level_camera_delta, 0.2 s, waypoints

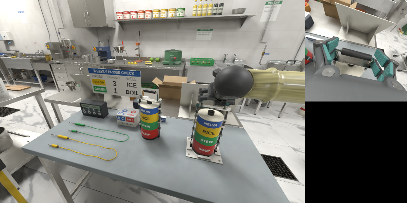R 271 228 499, 27 56 79, 95 0 -32, 96. Head -6 26. Camera 530, 0 44 90, 100 0 0

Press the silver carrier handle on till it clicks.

R500506499500500500490
